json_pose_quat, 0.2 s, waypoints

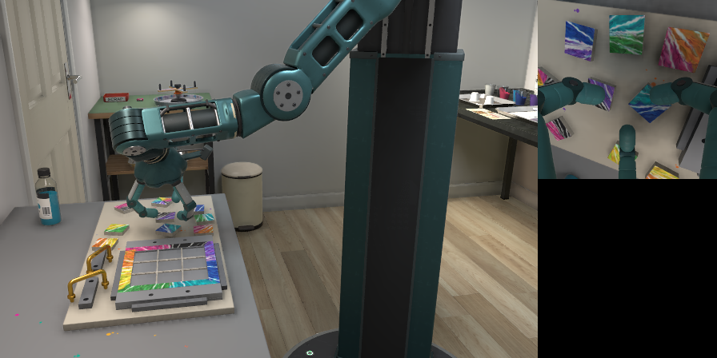R 216 -420 753, -31 -3 -95, 95 10 -31, 50, tips 0 -33 138, 29 17 138, -28 16 138. Base. Camera 1083 68 1150, -90 -29 -32, -30 95 -1
{"arm": {"position": [0.216, -0.420, 0.753], "rotation": [0.105, -0.662, -0.733, 0.115], "gripper": 0.050, "thumb": [0.000, -0.033, 0.138], "index": [0.029, 0.017, 0.138], "middle": [-0.028, 0.016, 0.138]}, "base": [0.000, 0.000, 0.000]}

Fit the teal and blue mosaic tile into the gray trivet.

{"arm": {"position": [0.216, -0.420, 0.746], "thumb": [0.000, -0.034, 0.138], "index": [0.030, 0.017, 0.138], "middle": [-0.029, 0.016, 0.138]}}
